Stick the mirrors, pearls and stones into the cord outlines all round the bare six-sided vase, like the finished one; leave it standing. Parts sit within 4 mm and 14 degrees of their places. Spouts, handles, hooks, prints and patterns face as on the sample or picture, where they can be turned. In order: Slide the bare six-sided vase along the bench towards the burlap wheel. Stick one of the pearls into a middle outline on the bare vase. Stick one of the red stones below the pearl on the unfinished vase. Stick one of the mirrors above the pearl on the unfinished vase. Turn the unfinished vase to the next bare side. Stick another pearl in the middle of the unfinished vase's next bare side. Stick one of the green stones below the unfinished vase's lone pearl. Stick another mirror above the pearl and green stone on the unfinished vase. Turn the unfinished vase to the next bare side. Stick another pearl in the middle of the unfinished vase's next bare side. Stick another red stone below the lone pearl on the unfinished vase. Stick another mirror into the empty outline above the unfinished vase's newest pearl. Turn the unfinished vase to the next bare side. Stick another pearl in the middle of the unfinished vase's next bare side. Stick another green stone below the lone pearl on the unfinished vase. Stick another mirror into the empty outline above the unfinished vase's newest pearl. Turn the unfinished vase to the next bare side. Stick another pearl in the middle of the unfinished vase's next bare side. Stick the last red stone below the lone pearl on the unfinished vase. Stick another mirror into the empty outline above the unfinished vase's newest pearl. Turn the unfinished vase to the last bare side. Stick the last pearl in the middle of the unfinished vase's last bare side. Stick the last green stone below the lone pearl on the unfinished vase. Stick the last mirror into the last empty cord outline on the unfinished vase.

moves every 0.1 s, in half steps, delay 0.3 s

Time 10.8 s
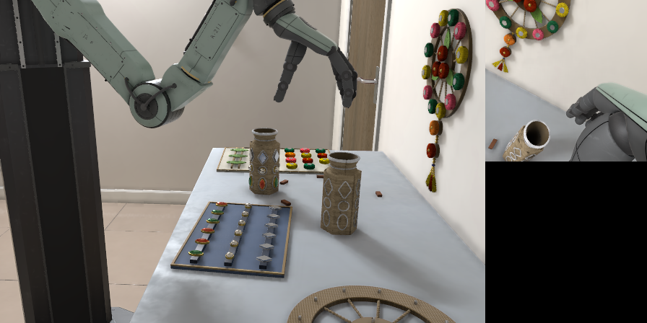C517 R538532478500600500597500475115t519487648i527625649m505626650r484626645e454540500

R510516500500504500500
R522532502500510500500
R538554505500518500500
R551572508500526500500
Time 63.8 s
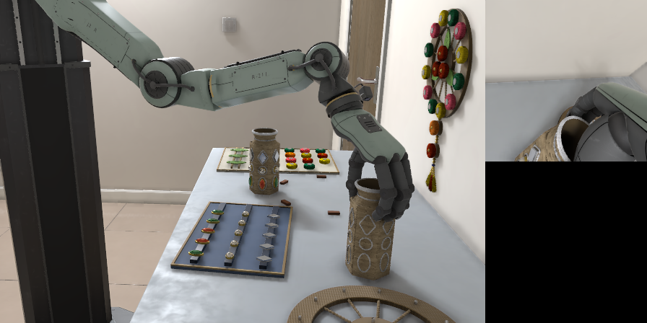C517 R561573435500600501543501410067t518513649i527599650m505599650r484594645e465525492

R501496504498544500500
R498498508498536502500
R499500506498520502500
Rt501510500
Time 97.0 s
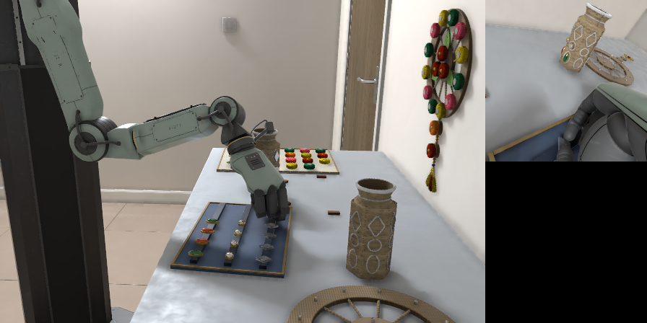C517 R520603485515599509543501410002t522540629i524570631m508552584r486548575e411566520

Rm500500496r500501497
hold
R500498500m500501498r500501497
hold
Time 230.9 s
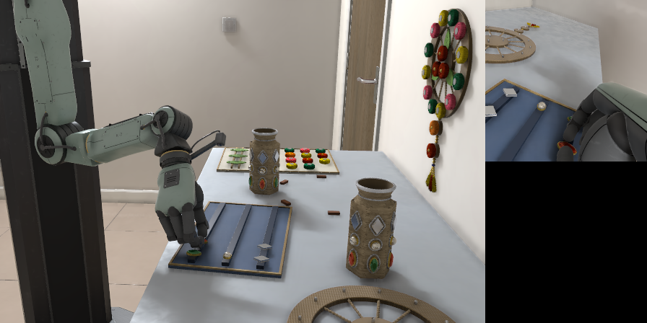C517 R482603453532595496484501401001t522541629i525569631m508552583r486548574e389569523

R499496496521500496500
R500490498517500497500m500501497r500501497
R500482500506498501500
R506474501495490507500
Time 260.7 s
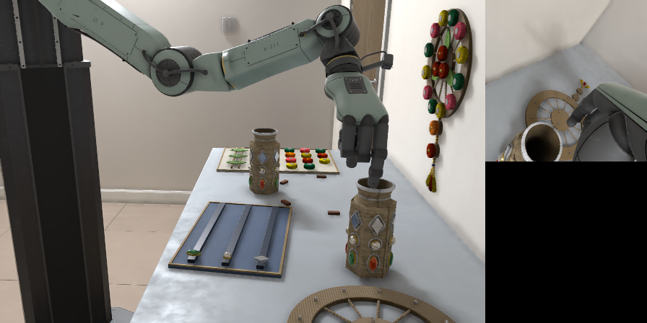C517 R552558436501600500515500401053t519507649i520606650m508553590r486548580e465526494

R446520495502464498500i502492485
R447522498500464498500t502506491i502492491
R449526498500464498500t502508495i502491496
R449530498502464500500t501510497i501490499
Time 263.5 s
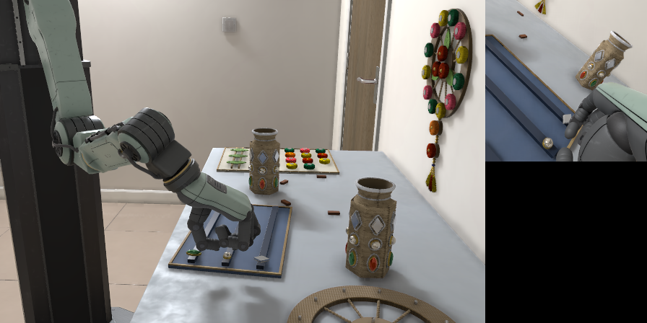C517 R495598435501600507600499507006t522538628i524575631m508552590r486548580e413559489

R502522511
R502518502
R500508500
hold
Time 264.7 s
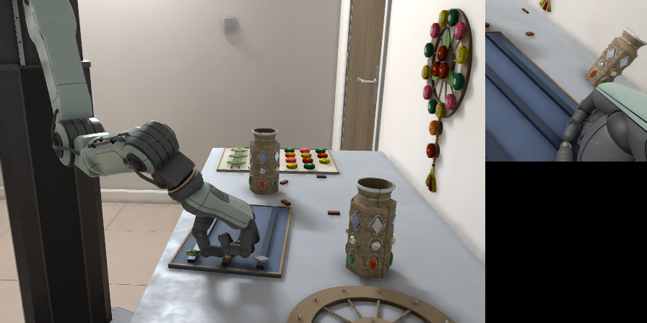C517 R496603439501600507600499507002t522540629i525569632m508552590r486548580e412561493

Rt501506498i501495497
Rt501506498i501494497m500500496r500500496
Rm500500496r500500497
Rm500500496r500500497
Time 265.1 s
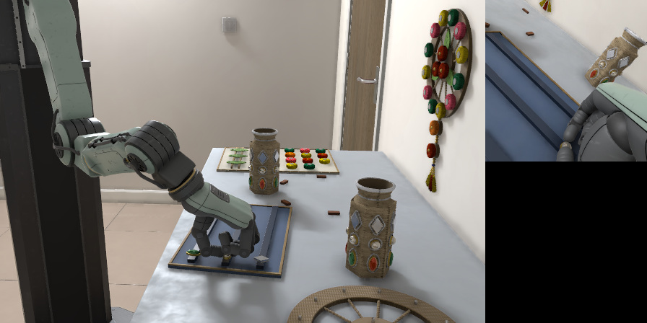C517 R496603439501600507600499507002t522540628i524569631m508552587r486548577e412561493

Rm500500496r500501497
R500500500500500502500
R502498500500500510500m500500496r500501497
R502496500500500520500
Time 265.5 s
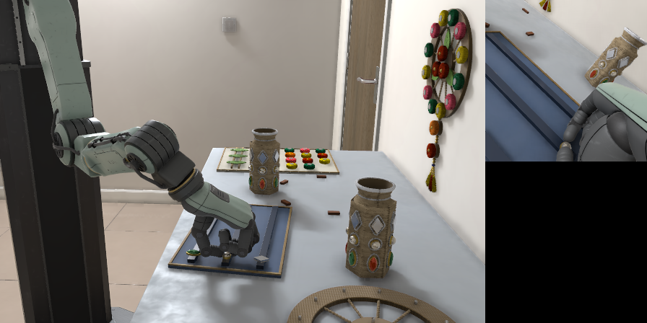C517 R496603439501600507600499507002t522540629i524569631m508552582r486549573e412561493

R502490500498500518500t500507497m500501497r500501497
R504482501496500509500
R507472504487498506500
R515466509476492506500m500501499r500502499
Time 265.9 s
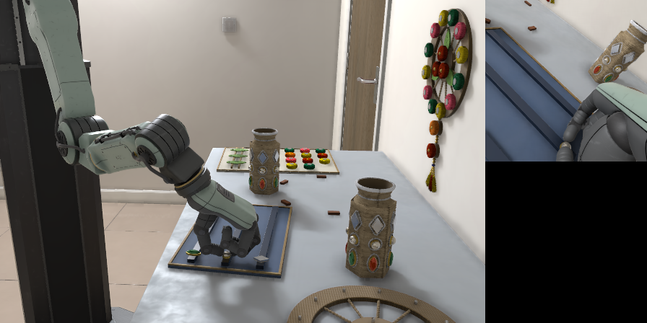C517 R496602439490599506599510507002t522540629i524569631m508552577r486550569e416559491

R531470516470490508500
R551480520468490508500
R561486522466490507500
R563490521466490507500
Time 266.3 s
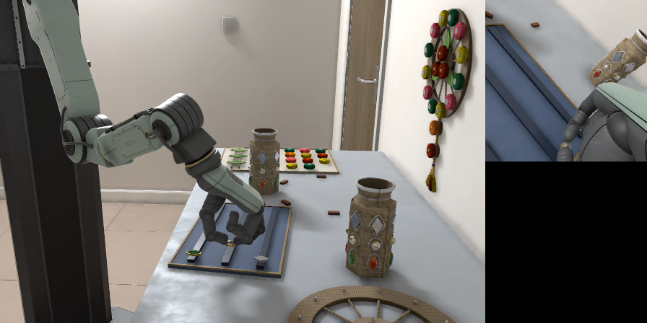C517 R499596440485598490598516510002t522540629i524569631m508554576r486552568e419559494

R563492523466490507500
R563492523466490507500
R563494523466490507500
R563494523466490507500
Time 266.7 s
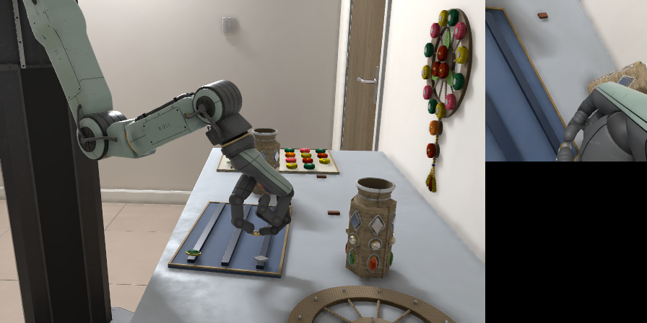C517 R514593444480590461596526512002t522540629i524569631m508554576r486552567e426558499

R561494522466490507500
R561494522466490507500
R561494520466488507500
R561496520466488507500
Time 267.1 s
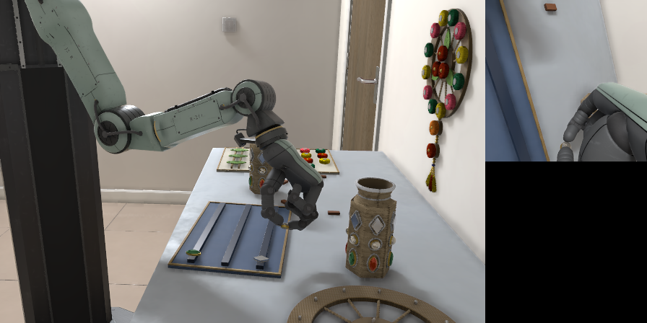C517 R528591447478575438593536511002t522540629i524569631m508554576r486552567e435555505

R561496520466490507500
R561496520466490506500
R566496519468490506500
R568496518468490508500
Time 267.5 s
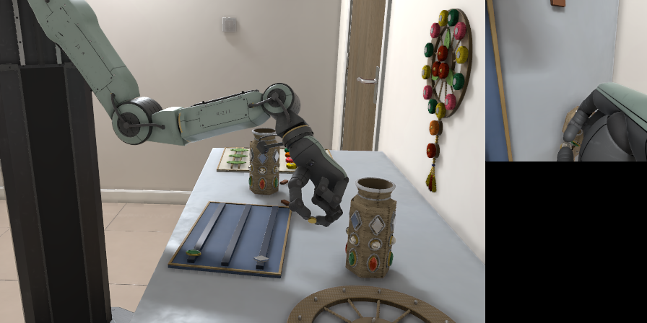C517 R540589451479558421590543508002t522540629i524569631m508554576r486552567e444551510

R563500512468490508500
R552504506470490506500
R539508500470490506500
R526512493472490507500
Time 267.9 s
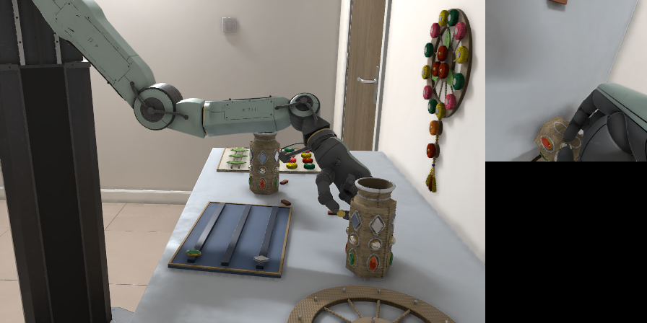C517 R555587454482535408587550502002t522540629i524569631m508554576r486552567e456542515

R515514485474490507500
R508516479476492506500
R501516484483494503500
R500508492
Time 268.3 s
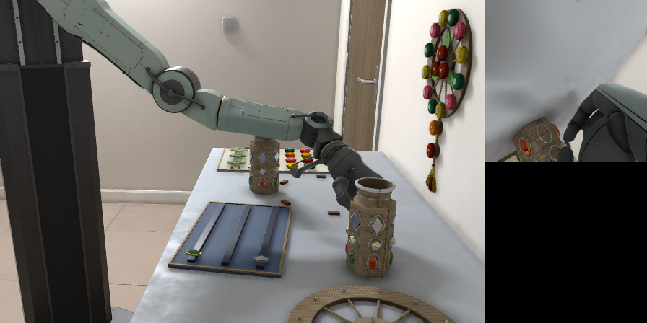C517 R562588452488513402584554496002t522540629i524569631m508554576r486552567e465533516

R498502498500498500500
hold
hold
hold
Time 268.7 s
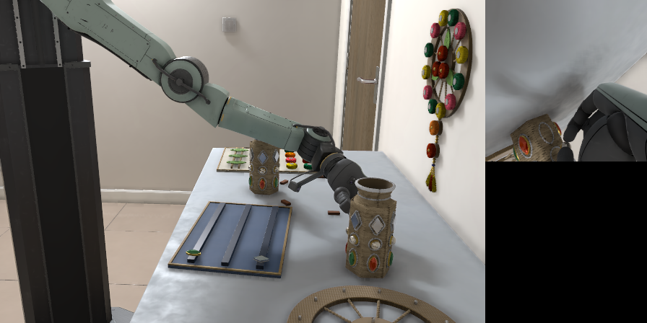C517 R562589450490505401583555495002t522540629i524569631m508554576r486552567e468529516

R496502487500498500500
R495502475
R495502473500498500500
R500498480
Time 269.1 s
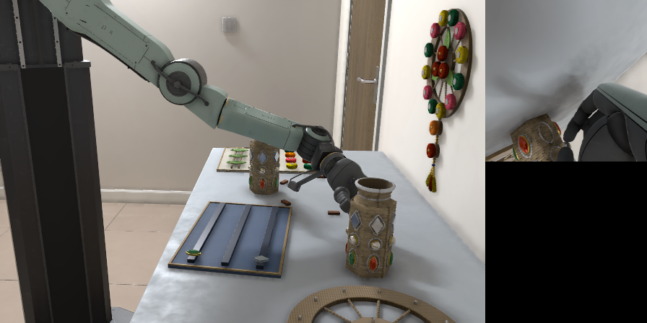C517 R562590449491505401583555496002t522540629i524569631m508554576r486552567e466531515

R499500485
R500500492
R499500496t502507496i501495498
R499500496
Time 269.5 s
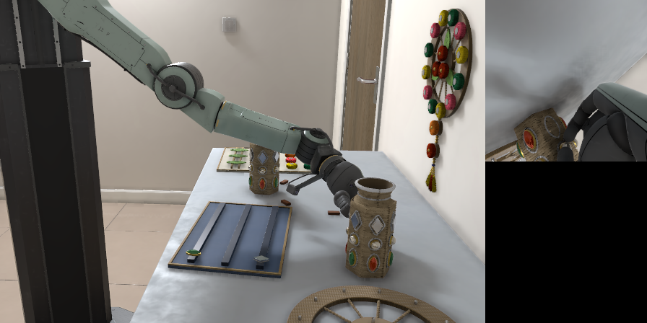C517 R561590444492505400583555496002t522540629i524569631m508554576r486552567e465532513

hold
Rt501505498i501496499
R500502498t500502499i500499499
Rt500499500i500501500
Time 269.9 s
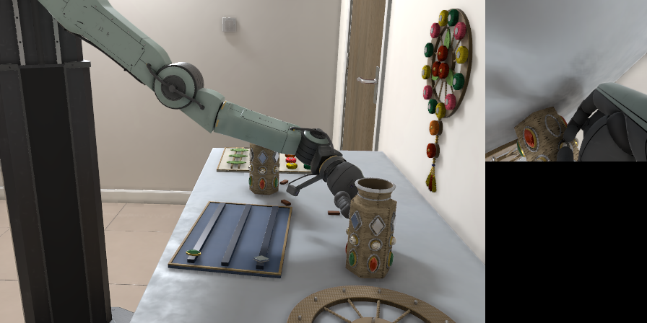C517 R561590444492505400583555496002t522540629i525569631m508554576r486552567e465532513

hold
Rt500499500i500502500
R500498500t500498500
Rt500498500i499502500
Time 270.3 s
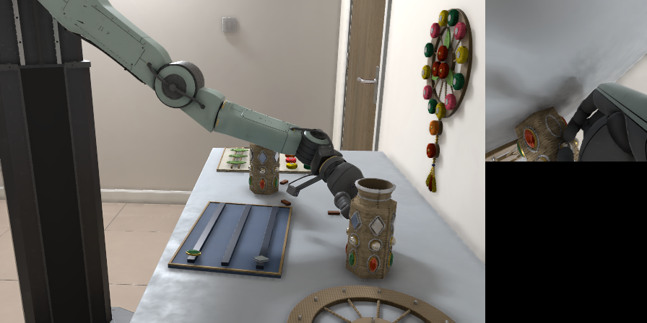C517 R561590443492505400583555496004t522539629i525570631m508554576r486552567e466531512

Rt500499500i499502500m500499503r500499502
Rt500501500m500499507r500497507
Rt500502500i500501500m500498509r500497508
Rm500500507r500499506
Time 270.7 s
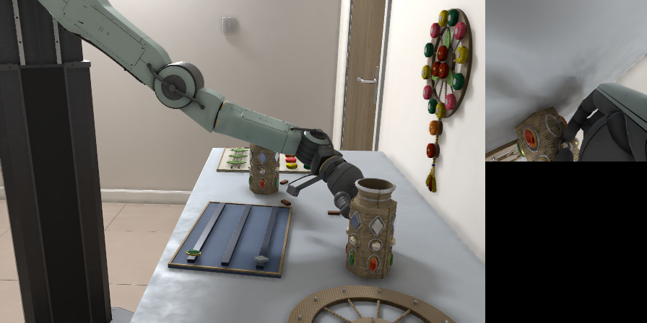C517 R561590443492505400583555496006t522537628i524572631m508553577r486552568e465531512

Rm500500505r500499504
Rr500499503
R500500502t501499500i500502500m500500503r500499503
R498498512500502498500r500500502
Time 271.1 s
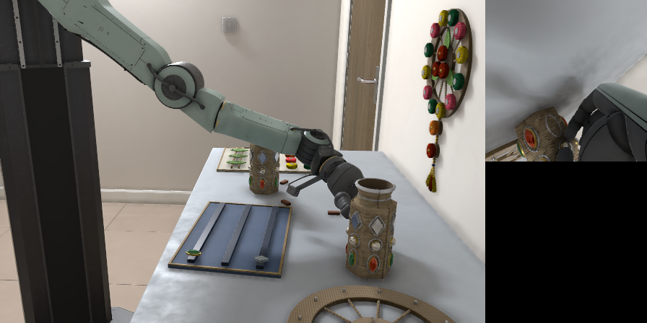C517 R561590443492505400583555496004t522539628i524573631m508552586r487549577e465531512

R493498525503506495500t500499500
R482494529507512485500
R475488526511520478500
R469488524513522474500
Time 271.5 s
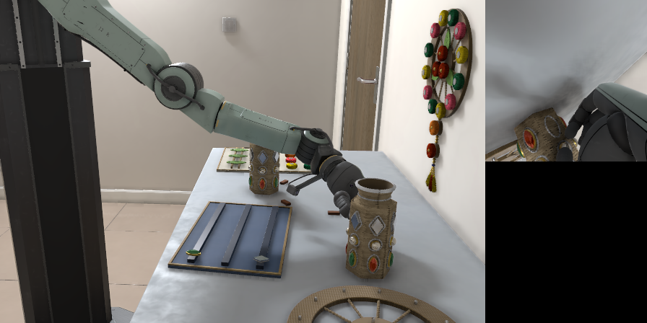C517 R561590446490507401584554495006t523538629i524575631m508552589r487548579e464533514

R471488523513522474500
R472492517511524474500
R475490513511524474500
R471494511511524474500
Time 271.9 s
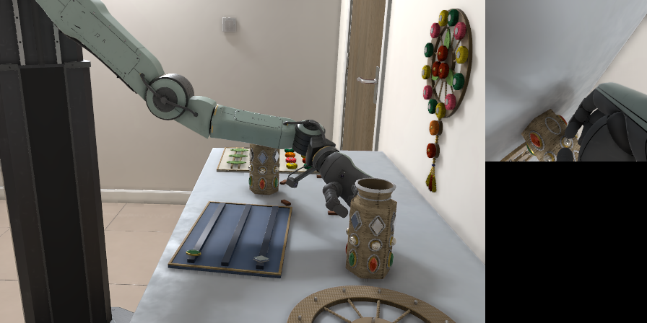C517 R554588452478519404591538486006t522538628i524575631m508552589r487548580e458540517

R468494508513524474500
R464494505513522474500
R461496502511522474500
R460500498511524474500
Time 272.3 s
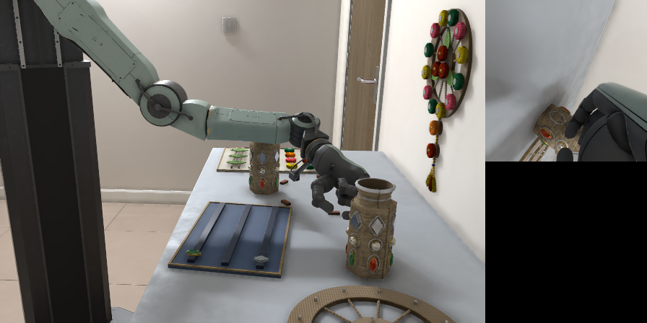C517 R547587455467534412594521472006t522538628i524575631m508552589r487548580e454544518

R458500496513524476500
R453502493513522476500
R449502490511522474500
R449504488511524474500
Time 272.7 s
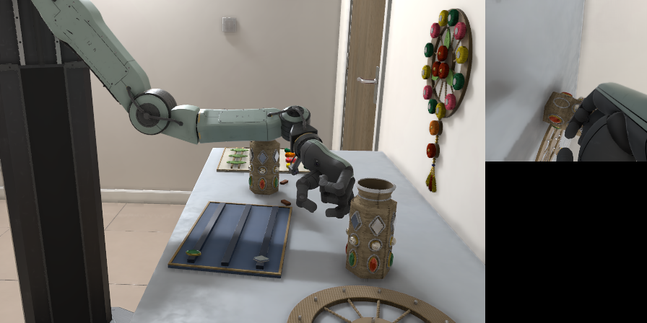C517 R538588455461550423590506458006t522538628i524575631m508552589r487548580e447550518

R453502489513524476500
R457504489513524476500
R458504487513524474500
R456504487513522474500
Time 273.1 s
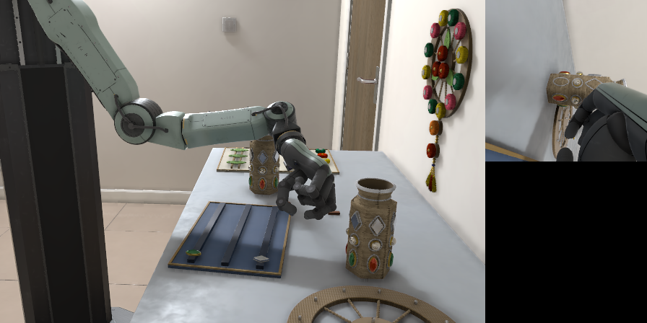C517 R527589454460565435582493443006t522538628i524575631m508552589r487548580e438555517

R453504489511522476500
R456504487511522476500
R457504489513522474500
R456504487513524474500
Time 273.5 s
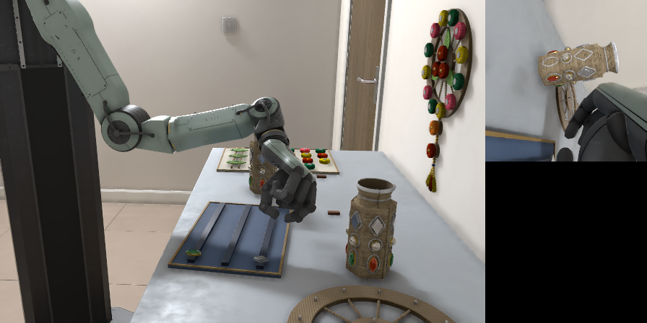C517 R517590452465579449568484429006t522538628i524575631m508552589r487548580e430559516

R453504489513524474500
R453504489513522476500
R453506489513522476500
R454506487511524474500
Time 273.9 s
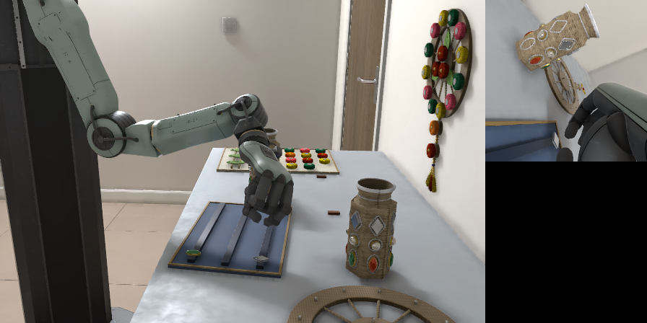C517 R508592450475590463551480416006t522538628i524575631m508552589r487548580e422562515

R455506489511524474500
R453506489513522476500
R453506489513522476500
R453506489513522474500
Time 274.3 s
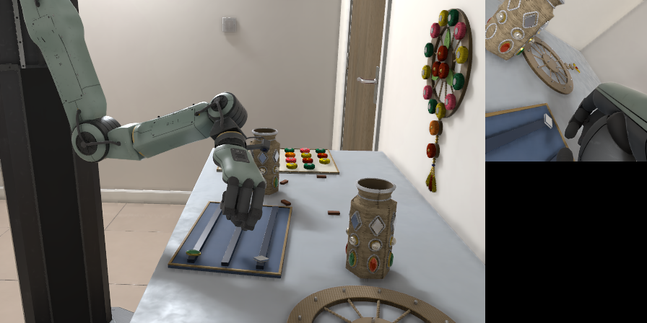C517 R498593448488596476531480407006t522538628i524575631m508552589r487548580e412565515

R453506489513522474500
R453506489513522474500
R453506491511524474500
R451508490511524476500
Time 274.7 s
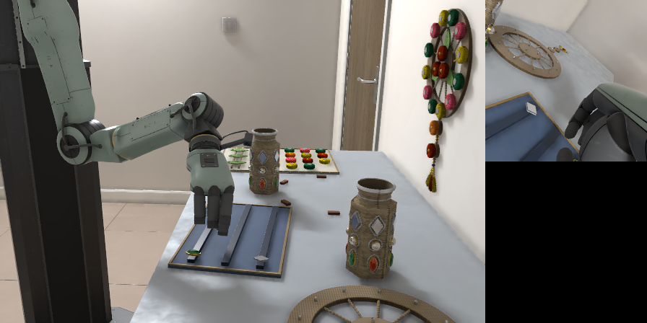C517 R488595446507599488509487401006t522538628i524575631m508552589r487548580e403567517

R453508491513522476500
R459508492513520476500
R465506493510516482500
R478504496504510491500
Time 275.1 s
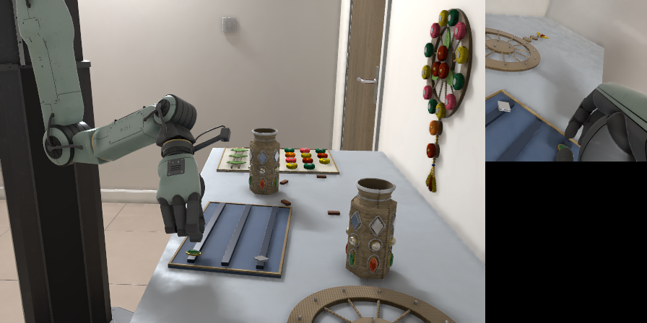C517 R479596444523597494492496400006t522538628i524575631m508552589r487548580e393569520

hold
hold
R502500500500500500500
hold
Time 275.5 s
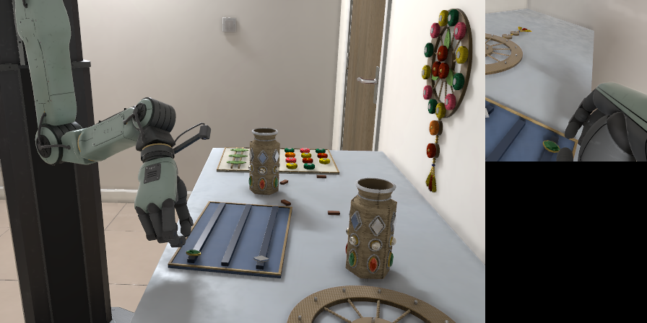C517 R474597443532595496484501401006t522538628i524575631m508552589r487548580e389569522

R500500498
R511504494
R522510490
R522518490
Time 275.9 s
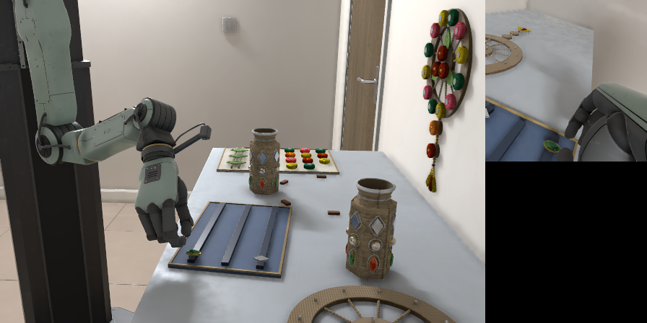C517 R475597443532595496484501401006t522538628i524575631m508552589r487548580e389569522

R518524491
R509522496
R502516498
R500508500
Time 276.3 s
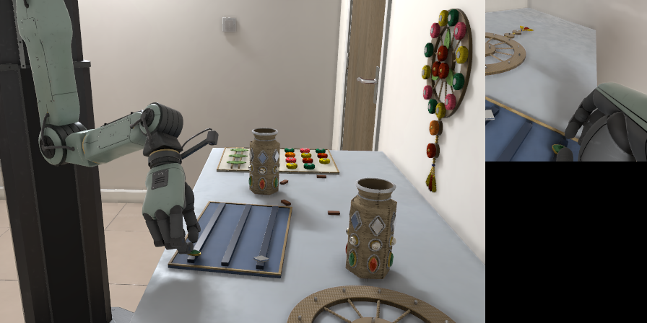C517 R479602441531595496484501401006t522538628i524575631m508552589r487548580e392569520

hold
hold
Rt500504500i500496500
Rt500505500i500495500
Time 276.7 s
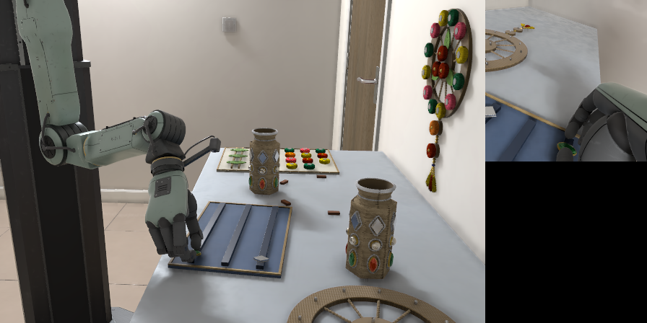C517 R480603441532595496484501401006t522538628i524575631m508552589r487548580e392569520

Ri500495500
Rt500499500i501494500
Ri501494500
Rt500500499i500499499
Rt500504498i500498497m500500499r500500499
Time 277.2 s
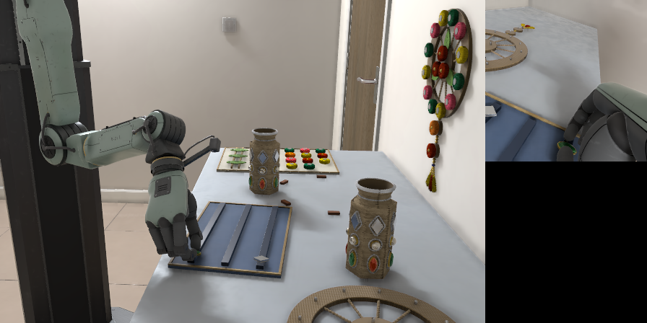C517 R479603441532595496484501401001t522541629i524570631m508552589r487548580e392569520

Rt501506497i501496496m500500496r500500496
Rt501506498i501495497
Rt501506498i501494497m500500496r500500496
Rm500500496r500500497
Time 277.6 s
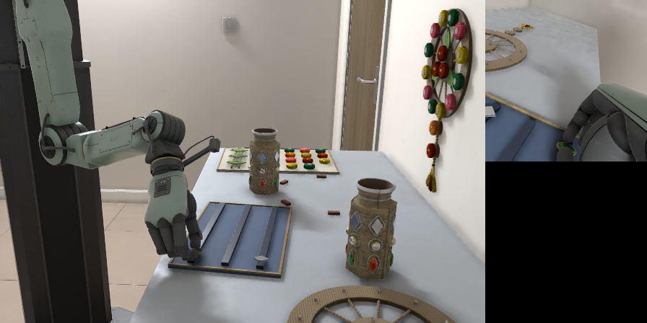C517 R479603441532595496484501401001t522540629i524569631m508552589r487548579e392569520

Rm500500496r500500497
Rm500500496r500501497
R500500500506500499500
R498498498517500497500m500500496r500501497
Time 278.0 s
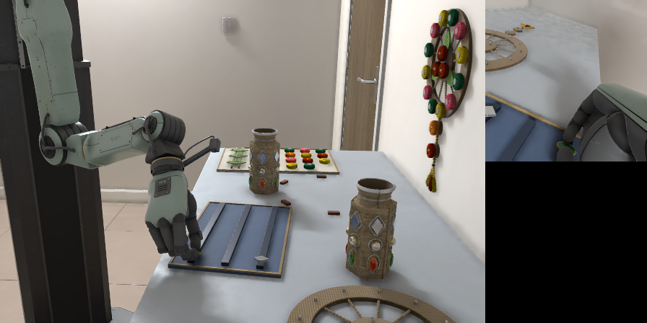C517 R479603441532595496484501401001t522540629i524569631m508552583r487548574e392569520

R499494496519500498500
R500486498513500498500m500501497r500501497
R504476501502496502500
R507470504491488513500
